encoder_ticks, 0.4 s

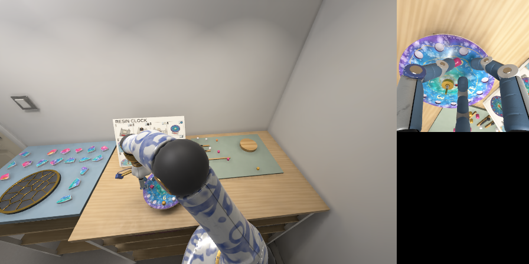R joints -58 28 -15 95 8 58 45, 389 347 114, -1 -1 -100, 100 -8 -1, 29, tips 0 -23 146, 20 11 147, -19 11 146. Torso joints 529. Base. Camera 26 143 704, 77 -8 -64, -10 -99 0
1388,2370,1875,3131,2143,2709,2555,29,0,-23,146,20,11,147,-19,11,146,529,0,0,2048

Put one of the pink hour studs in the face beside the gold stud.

1378,2375,1870,3152,2144,2678,2585,29,0,-23,146,19,10,147,-19,11,147,529,0,0,2048
